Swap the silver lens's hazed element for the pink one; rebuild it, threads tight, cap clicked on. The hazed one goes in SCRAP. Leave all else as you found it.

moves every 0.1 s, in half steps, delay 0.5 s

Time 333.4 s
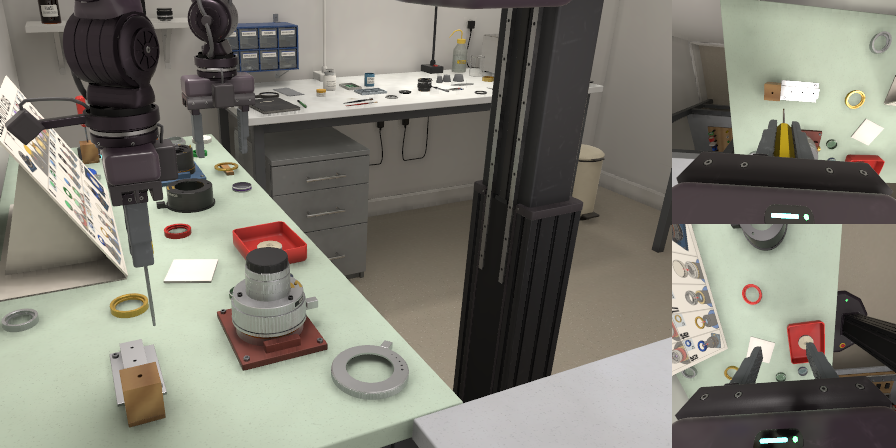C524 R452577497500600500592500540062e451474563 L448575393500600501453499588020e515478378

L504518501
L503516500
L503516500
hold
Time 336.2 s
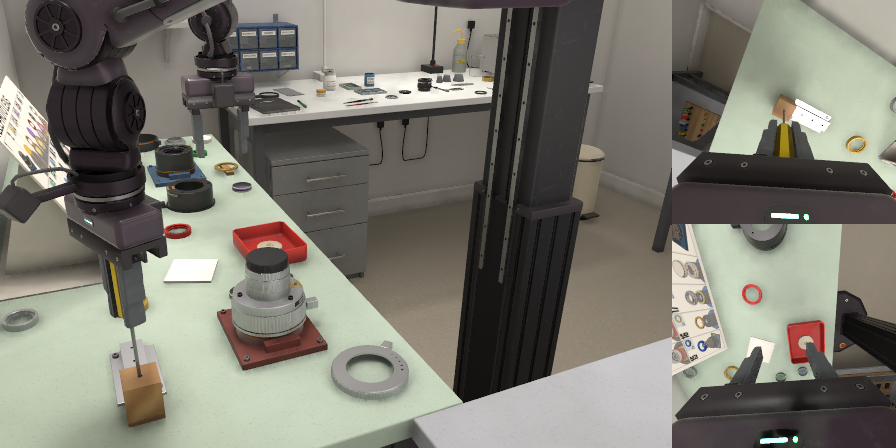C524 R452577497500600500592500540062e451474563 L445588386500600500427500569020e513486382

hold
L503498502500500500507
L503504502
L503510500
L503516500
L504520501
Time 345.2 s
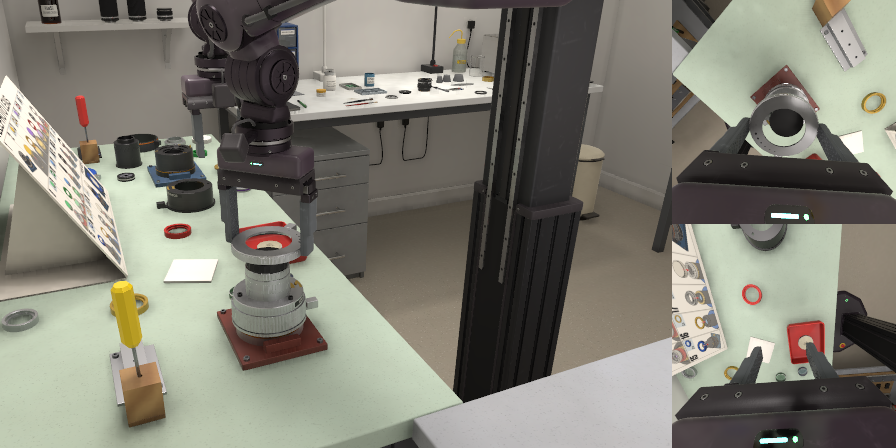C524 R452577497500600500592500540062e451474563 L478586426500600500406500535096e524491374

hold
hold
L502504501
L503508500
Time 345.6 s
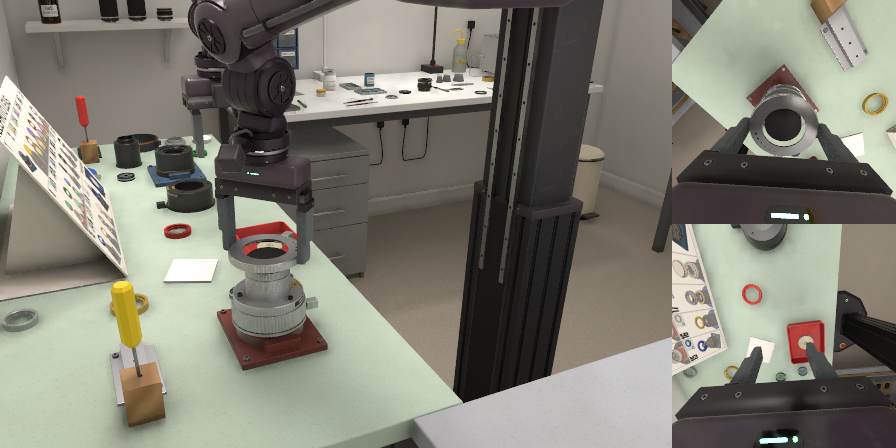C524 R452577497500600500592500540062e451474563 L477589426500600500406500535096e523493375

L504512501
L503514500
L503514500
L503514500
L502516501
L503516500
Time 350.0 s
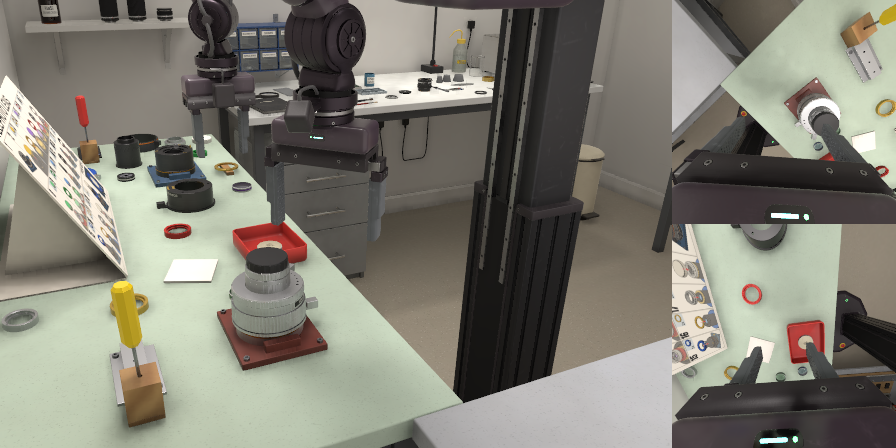C524 R452576497500600500592500540062e451474563 L498573411500600500406500535110e545477361

hold
hold
L503498502
hold
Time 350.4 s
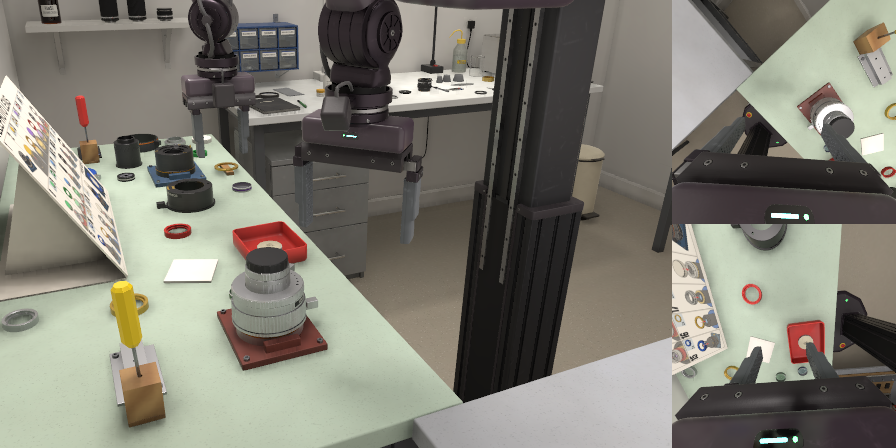C524 R452576497500600500592500540062e451474563 L505571406500600500406500535110e555476358

hold
hold
hold
hold
hold
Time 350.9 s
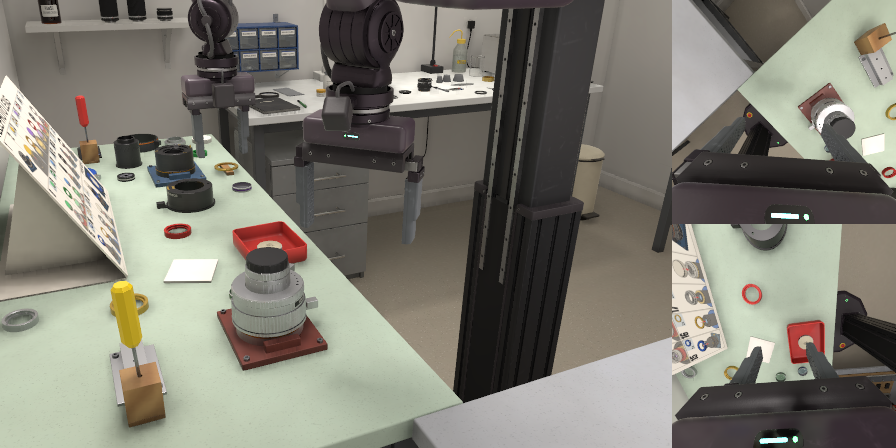C524 R452577497500600500592500540062e451474563 L506571406500600500406500535110e555476358

hold
hold
hold
hold
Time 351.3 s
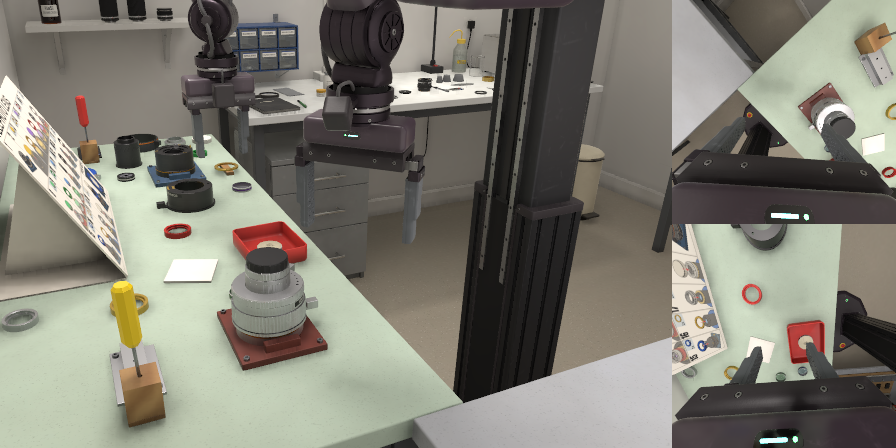C524 R452576497500600500592500540062e451474563 L506571406500600500406500535110e555476358

hold
hold
hold
hold
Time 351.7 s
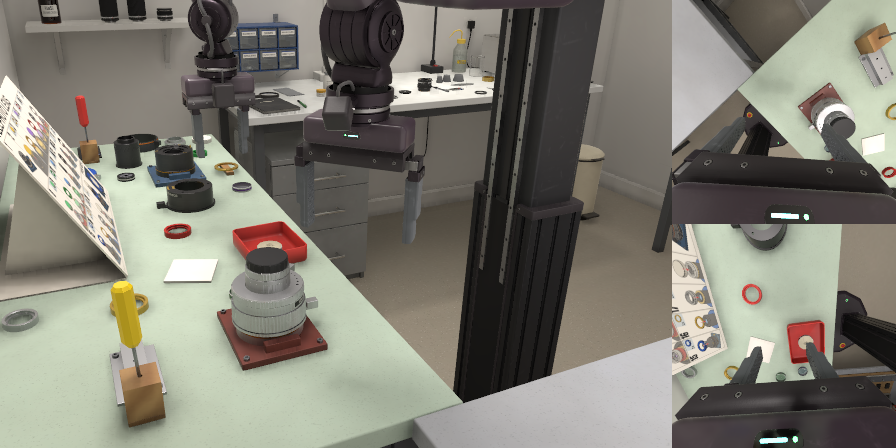C524 R452576497500600500592500540062e451474563 L506571406500600500406500535110e555476358

done
